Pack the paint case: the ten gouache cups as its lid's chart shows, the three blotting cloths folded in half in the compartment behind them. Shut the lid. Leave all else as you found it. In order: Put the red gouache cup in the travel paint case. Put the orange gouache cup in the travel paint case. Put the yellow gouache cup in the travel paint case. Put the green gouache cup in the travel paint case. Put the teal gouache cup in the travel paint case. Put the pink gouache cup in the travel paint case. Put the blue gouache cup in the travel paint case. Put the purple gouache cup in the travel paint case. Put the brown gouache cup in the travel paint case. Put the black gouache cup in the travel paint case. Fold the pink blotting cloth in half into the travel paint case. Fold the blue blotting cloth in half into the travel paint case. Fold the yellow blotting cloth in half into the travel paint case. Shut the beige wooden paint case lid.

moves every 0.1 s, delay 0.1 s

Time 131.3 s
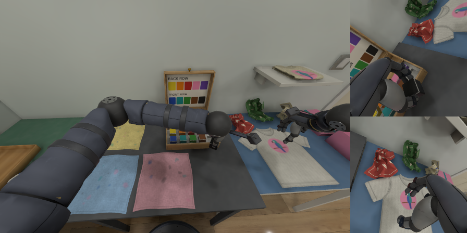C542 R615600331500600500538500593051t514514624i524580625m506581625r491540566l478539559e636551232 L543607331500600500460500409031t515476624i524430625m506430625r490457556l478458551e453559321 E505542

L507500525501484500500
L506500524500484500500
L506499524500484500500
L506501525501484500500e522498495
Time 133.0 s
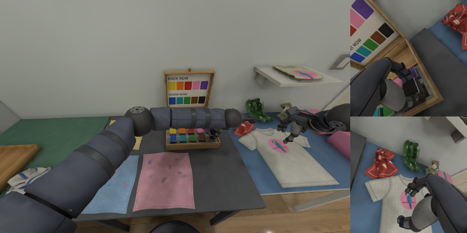C542 R615600331500600500538500593051t514514624i524580625m506581625r491540566l478539559e636551232 L549619351500600500505500400031t515476624i524430625m506430625r490457556l478458551e469565317 E505542

L499505499
L499506499
L499507500
L500507500
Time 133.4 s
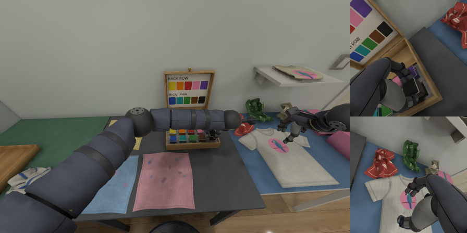C542 R615600331500600500538500593051t514514624i524580625m506581625r491540566l478539559e636551232 L549621351500600500505500400031t515476624i524430625m506430625r490457556l478458551e469567316 E505542

L500507499
L500507499
L500506500e500510498
L500503500e500511498
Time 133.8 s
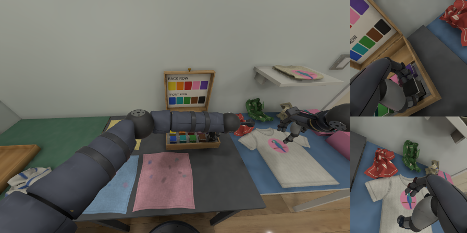C542 R615600331500600500538500593051t514514624i524580625m506581625r491540566l478539559e636551232 L549625351500600500505500400031t515476624i524430625m506430625r490457556l478458551e469569316 E505542

hold
hold
hold
L499500500t500494499i500503500m500503499
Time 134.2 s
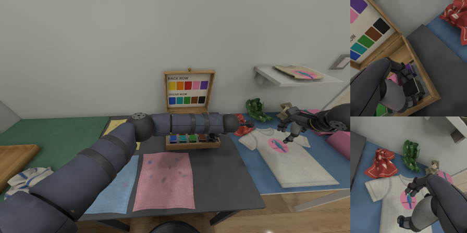C542 R615599330500600500538500593051t514514624i524580625m506581625r491540566l478539559e636551232 L549625351500600500505500400031t515476624i524430625m506430625r490457556l478458551e469571316 E505542

Lt499500500i500501500m500501500
Lt500502500i500499500m500499500
Lt500502500i500498500m500498500
hold
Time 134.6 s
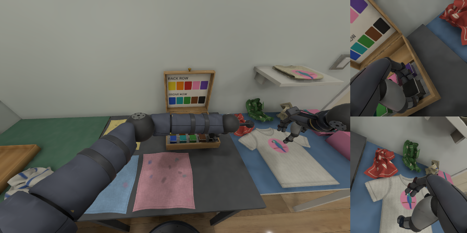C542 R615599331500600500538500593051t514514624i524580625m506581625r491540566l478539559e636551232 L548625351500600500505500400036t515479624i524429625m506428625r490457556l478458551e469571316 E505542

hold
Lm500499500r500501504l500501503
Li500499500
Lr500503505l501502506
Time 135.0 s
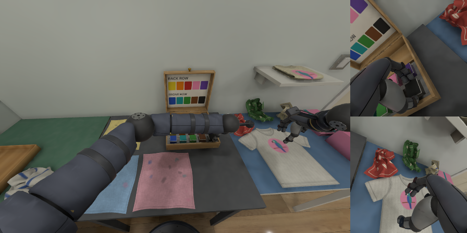C542 R615599331500600500538500593051t514514624i524580625m506581625r491540566l478539559e636551232 L548625351500600500505500400037t515479624i524428625m506427625r490458559l478459553e469571316 E505542

Lr500501505
L500500500r500501505l500500503
L500498500r500499503l500500502
L500495500r500500502
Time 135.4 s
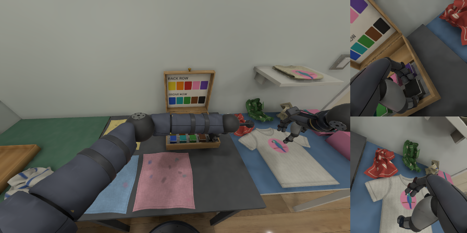C542 R615599331500600500538500593051t514514624i524580625m506581625r491540566l478539559e636551232 L549625351500600500505500400037t515479624i524427625m506427625r490460565l478460558e469571316 E505542

L500489500
L500482500l500500501
R498500500 L499476499
R496500499 L497471498
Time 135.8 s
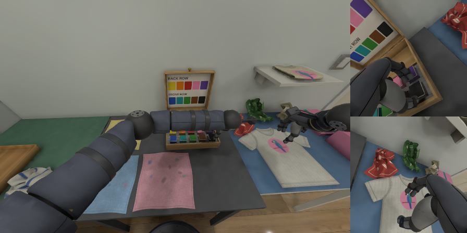C542 R615599331500600500538500593051t514514624i524580625m506581625r491540566l478539559e636551232 L549619351500600500505500400037t515479624i524427625m506427625r490460566l478461559e469569316 E505542

R486501497500499501500t501499500 L488473495500501499500t500502500i500498500m500498500
R470503494500497502500 L476481490500503498500
R457504492500496502500t500498500i500501500m500501500 L467489486500504498500t500503500i500497500m500498500e460495510
R452505490500496502500t500499500 L463496484499504498500
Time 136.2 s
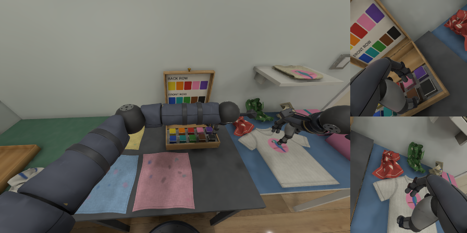C542 R606601329498600500535500594052t515513624i524580625m506581625r491540566l478539559e636551233 L542609348502600500502500400041t515481624i524425625m507425625r490460566l478461560e462565319 E505542

R452506490501496503500t500499500i500501500 L462500484499504498500t500503500i500498500m500498500
R452506490501496503500t500499500e497491518 L463501483499505497500
R452506490500495503500i500501500m500501500e496488522 L463501483500505497500t500503500i500498500m500497500
R452505491500495503500t500499500e494488526 L463501484500505498500
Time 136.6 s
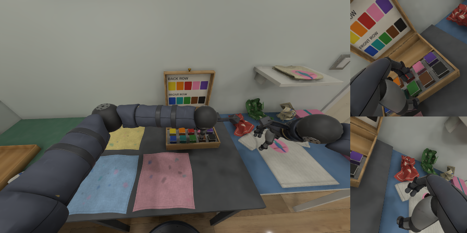C542 R585603325495600501529500596054t515512624i524581625m506581625r491540566l478539559e635549239 L526609341506600500495500400046t515484624i524423625m507423625r490460566l478461560e443566321 E505542

R452506490501496503500t500499500i500501500m500501500e491489530 L463501484499505498500t500503500i500497500m500497500
R452506490501496503500 L463501483499504498500
R452505490500495503500t500499500i500501500m500501500 L463500483499504498500t500503500i500497500m500497500
R452505490500495502500t500499500 L463500484499505498500
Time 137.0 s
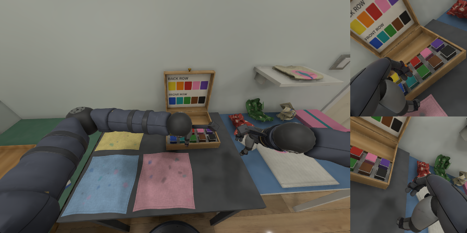C542 R564606321491600502523500597056t515511624i524582625m507582625r491540566l478539559e632543252 L510610334509600499489500401052t515487624i524420625m507420625r490460566l478461560e424567319 E505542

R452506491501496502500t500499500i500502500m500501500 L463500484499505498500t500502500i500497500m500498500e455497484
R452506491501496503500t500499500m500501500 L463501483499505498500
R455505491501496503500t500499500m500501500 L465501484499504498500t501502500i500498500m500498500
R460504491500496503500t500499500e471495537 L469500486500504498500
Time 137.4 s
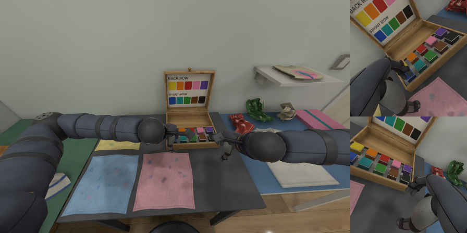C542 R543608317487599502516500599058t515510624i524584625m507583625r491540566l478539559e624540271 L494609327513599497481500402056t514489624i524417625m507418625r490460566l478461560e405567312 E505542

R468504493500497502500 L476500490500503498500t500502500
R479502496 L484500493t500501500
R490501498500499501500 L492500496499501500500
R498501499
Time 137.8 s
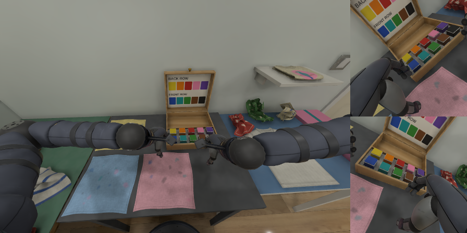C542 R531609314485599502513500599059t515510624i524584625m507584625r491540566l478539559e613539285 L485610323515599497478500403059t515490624i524416625m507416625r490460566l478461560e391567303 E505542

hold
R500500500
hold
B499500505
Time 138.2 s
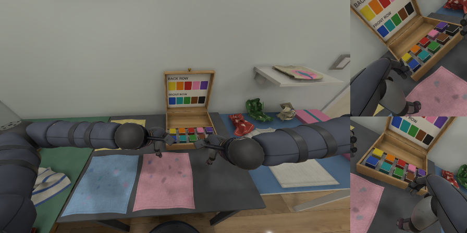C542 R530610314484599502512500599059t515510624i524584625m507584625r491540566l478539559e613539285 L484610323515599496477500403059t515490624i524416625m507416625r490460566l478461560e390567303 E505542

B495500519
L499500499 B489500537
R498499499 B485499551
B485499556
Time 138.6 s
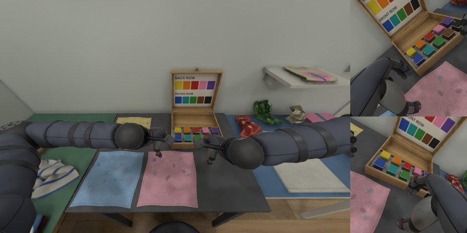C542 R530610314484599502512500599059t515510624i524584625m507584625r491540566l478539559e614539283 L484610322515599496477499403059t515490624i524416625m507416625r490460566l478461560e392567305 E505542

B487499549
B490500533
R503501501 L502500501500500500500 B495500514
L503500501
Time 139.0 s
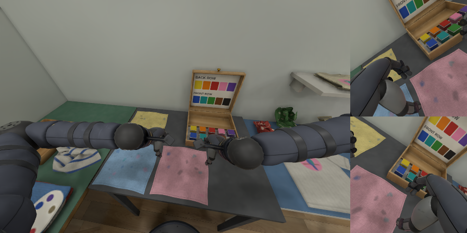C542 R530610314485599502513500599059t515510624i524584625m507584625r491540566l478539559e613539285 L484610322515599497477500403059t515490624i524416625m507416625r490460566l478461560e390567303 E505542

hold
hold
hold
hold
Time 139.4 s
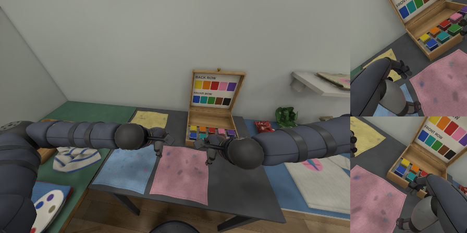C542 R530610314484599502512500599059t515510624i524584625m507584625r491540566l478539559e613539285 L485610323515599496477500403059t515490624i524416625m507416625r490460566l478461560e390567303 E505542

hold
R501500500
L500500500
hold
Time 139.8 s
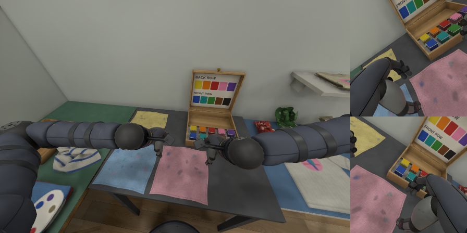C542 R530610314484599502512500599059t515510624i524584625m507584625r491540566l478539559e613540284 L484610323515599496477500403059t515490624i524416625m507416625r490460566l478461560e390567303 E505542

hold
R500504498 L500504499
R500510497 L500510497
R499518495 L499518494
R498524493 L498524492
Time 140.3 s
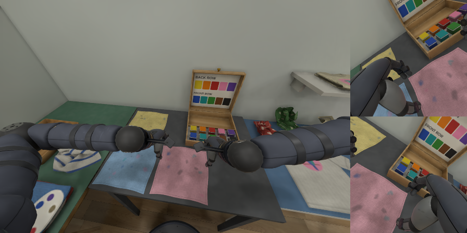C542 R530613313484599502512500599059t515510624i524584625m507584625r491540566l478539559e613541285 L484613322515599497477500403059t515490624i524416625m507416625r490460566l478461560e390568303 E505542

R498528491 L498528491
R498529491 L499529491
R499528493 L499528493
R500525495 L499525495e499511495
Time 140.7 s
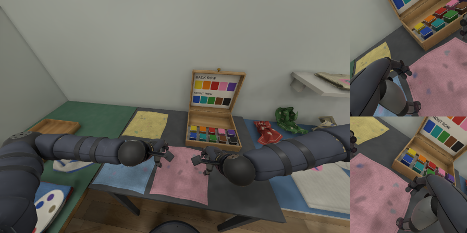C542 R530625310484599502512500599059t515510624i524584625m507584625r491540566l478539559e611550288 L484625318515599496477500403059t515490624i524416625m507416625r490460566l478461560e390575300 E505542

R500522497 L499522497e499508496
R500520499 L500519499
R500517500 L500516500
R500513500 L500513500
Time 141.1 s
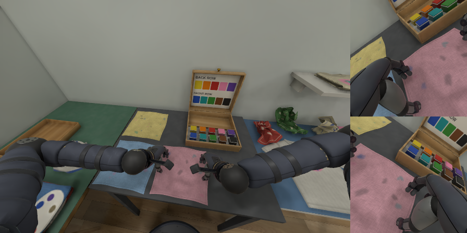C542 R530634309484599502512500599059t515510624i524584625m507584625r491540566l478539559e609557290 L484634317515599497477500403059t515490624i524416625m507416625r490460566l478461560e389580298 E505542

R500508500 L500509500
R500505500 L500506500
R500503500 L500503500
R500502500 L500502500
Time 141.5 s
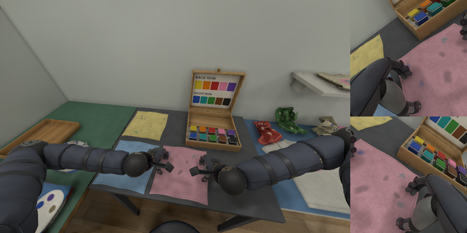C542 R530638309484599502512500599059t515510624i524584625m507584625r491540566l478539559e609560290 L483638317515599496477500403059t515490624i524416625m507416625r490460566l478461560e390582297 E505542

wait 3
R500500500 L500500500
R500501500
R500502500 L500501500
L500502500
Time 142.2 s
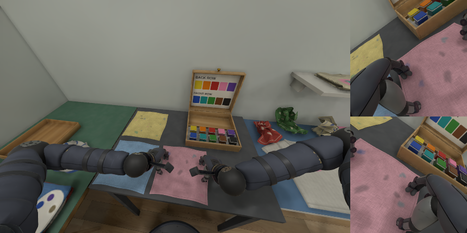C542 R530638309484599502512500599059t515510624i524584625m507584625r491540566l478539559e609561290 L483638317515599497477500403059t515490624i524416625m507416625r490460566l478461560e390583297 E505542

R500501500 L500502500
R500501500
Re498497502 Lm500499500
hold
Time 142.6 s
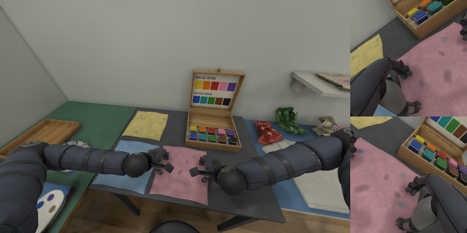C542 R530639309484599502513500599059t515510624i524584625m507584625r491540566l478539559e608561291 L484639317515599497477500403059t515490624i524416625m507416625r490460566l478461560e390583297 E505542

hold
R500501500501500500500m500501500 L500501500m499499500
R500502500 L500502500501500500500
R500502499501500500500
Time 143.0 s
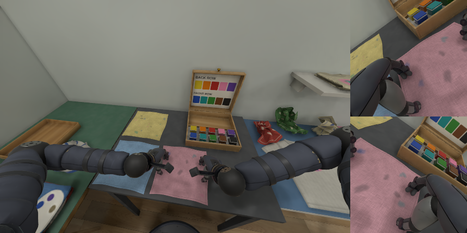C542 R530639309484599503512499599059t515510624i524584625m507584625r491540566l478539559e608561291 L484639317515599497477500403059t515490624i524416625m507416625r490460566l478461560e390583297 E505542

R500502500501500500500 L500502500501500499500
R500502500m499501501 L500502500
L499502500500500500500m500498501
L500502500
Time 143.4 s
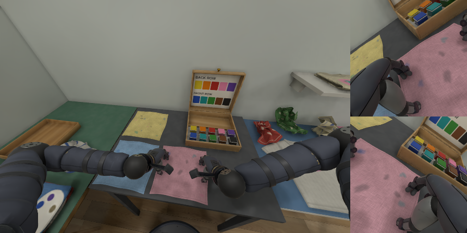C542 R530639309485599504512498599059t515510624i524584625m506584625r491540566l478539559e608561291 L484639317516599498477502403059t515490624i524416625m506416625r490460566l478461560e389584297 E505542

hold
Rt500501500i500499500m500500501 Lt500499500m500499500
Rt501507500i500496500m500497500r500500499 Lt500493500i499503500m500503500r500500499l501500499
Rt501513499i499493500m500494499r500500497l501500497 Lt501488500i499506500m500505500r500500497l501500497
Rt501515499i499493500m500493499 Lt501485499i499507499m500507499
Rt501514499i499493500m500491499r500500497 Lt501483498i500507499m500509499r500500497l500500497
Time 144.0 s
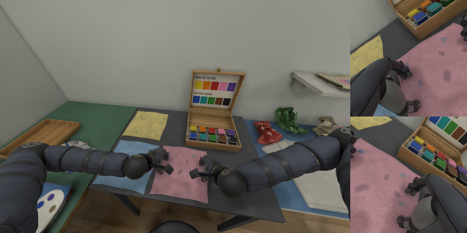C542 R530639309485599504512498599049t515516624i523579625m506582625r491540564l479539558e608561291 L484639317516599498477502403052t515486624i523421625m506417625r490460564l479460558e389584297 E505542

Rt500508499i500495500r500500497l500500498 Lt500486498i500506499m500509499r500500497l500500498
Rt500503500m500494500 Lt500492499i500504500m500505500
Rt499498500i501500500m500496500r499500500 Lt500501500i500501500m500503500r500499500
Rt499493501i501503500m500499501r500500502l500500502 Lt499508502i500497501m500499501r500500502l500500502
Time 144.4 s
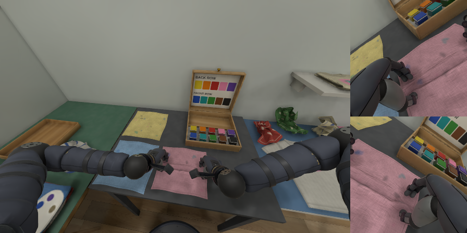C542 R530639309485599505512497599035t516526623i523573625m507577625r490540561l479540555e608561291 L484639317516599499477502403032t516473623i523427625m506424624r490460561l479460555e389584296 E505542

Rt499490501i500505501m500501501r500500504l500500504 Lt499512502i501494501m500498501l500500503
Rr500501504 Lt499510501m500497501r500500502
Rt500493500i500502500r500500502 Lt499510501r500500502l500500502
Rt500494500m499501500r500500501 Lt499510500m500497501r500500502
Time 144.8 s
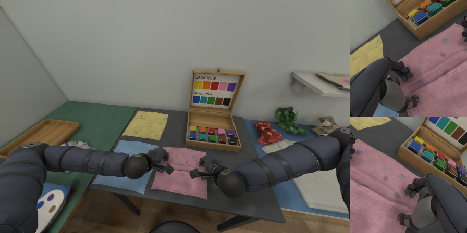C542 R530639309485599505512497599044t515519624i523578626m507578625r490540565l479539559e608561291 L484639317516599499477502403041t515479624i524422626m506424625r490460563l479460558e389584297 E505542

Rt500495500 Lt500510500m500497501r500500502l500500501
Rt500496501 Lt500509500m500497501
Lt500507500m500496501
Rt500500501i500498500m500498500 Lt500502501i500501500m500499501
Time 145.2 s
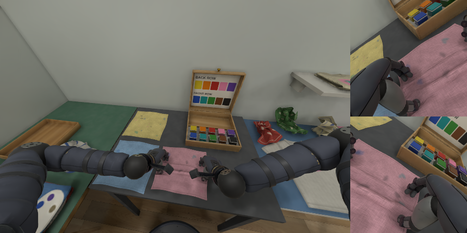C542 R530639309485599504512498599048t515516625i524578625m506579625r490540566l479539559e608561291 L484639317516599499477502403050t515487624i524422626m506423625r490460566l478460559e389584297 E505542

Rt501508499i500496500m500497500 Lt500491500i499504500m500503500
Rt501516497i499492499m500493499r500500497l500500498 Lt501481498i499509499m500508499r500500497l501500498
Rt501521496i499491499m500490498 Lt502472494i499512498m500512497
Rt501512498r500500497l501500497 Lt501478495i499510498m500511497r500500497l501500497
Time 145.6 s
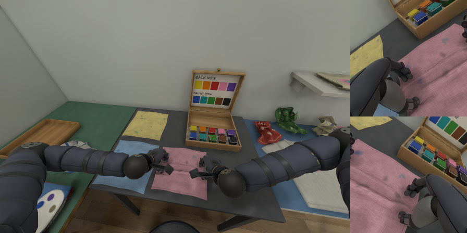C542 R530639309485599504512498599028t516530622i523570625m506575624r490540563l478540558e608561291 L484639317516599498477502403026t516471623i523430625m507428624r490460563l479460558e389584297 E505542

Rt500502500i500497500m500494500r500500497 Lt500493499m499507499r500500497
Rt499497501l501501498 Lt499503502i500501501l500500498
Rt499496501l500500499 Lt499506502i501499501m500501501
Rt499493502i501503501m500500501r500500502l500500501 Lt499509502i501495501m500498501r500500502l500500501
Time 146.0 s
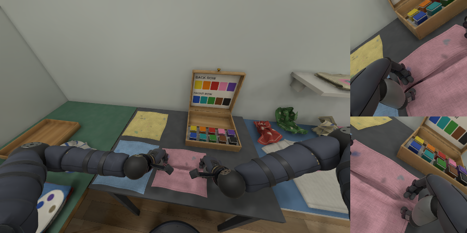C542 R530639309485599504512498599022t516532622i523567625m507571624r491540561l479540555e608561291 L484639317516599498477502403015t516464622i523435624m506433624r490460561l479460555e389584297 E505542

Rt500490502i501506501m500502501r499501504 Lt499513503i501492501m500494502r500499504l500501504
Rt500490502i501506501m500503501r500500504l500500502 Lt500513502i500492501m500492502r500500504
Rt500492501i500504500m500504501r500500502l500500502 Lt500511501m500492501l500500502
Rt500492500r500500502 Lt500510501i500498500m500492501r499500502l500500501
